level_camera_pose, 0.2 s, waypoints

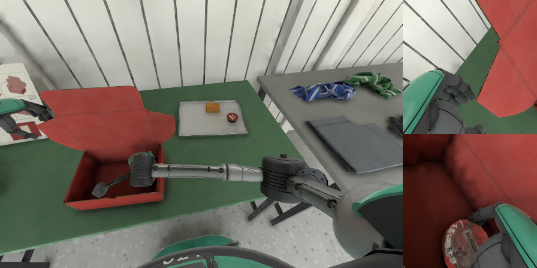R -202 535 248, -1 100 -1, -54 1 84, 84, tips 15 -2 125, 23 98 126, 6 97 125, -10 43 56, -22 42 51. L -491 368 324, 6 99 15, -30 16 -94, 41, tips 15 -19 124, 21 -75 125, 4 -75 125, -13 -75 122, -27 -78 109. Base. Head -11 46. Camera 559, 1 77 64, 100 -2 0
R449634312499600499446501584084t500500500i500500500m500500500r500500500l500500500 L377592331506599515470516406041t500500500i500500500m500500500r500500500l500500500 B500500500 E500500

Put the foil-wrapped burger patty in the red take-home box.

R450635312499600499446500584072t500499500i499500500m500501500
